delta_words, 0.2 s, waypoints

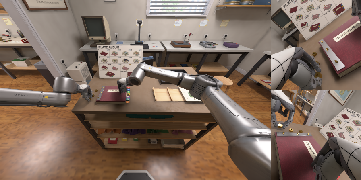R -109 473 501, -18 98 1, -63 -12 77, 0, tips 22 48 87, 19 52 134, 7 47 80, -11 44 72. L -332 480 445, -1 100 -1, 5 -1 -100, 12, tips 16 -35 134, 26 -63 135, 6 -62 135, -11 -47 60. Base. Head 0 42. Camera 516, 0 67 74, 100 0 0

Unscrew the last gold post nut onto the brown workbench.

R right 2 down 9 near 1 tipaway 0t500500501i501494498m500500500r500500500 L left 2 down 16 cw 3 tipright 1 close 12t498490497i499505498m500504498r500500500 B500501500 E501500
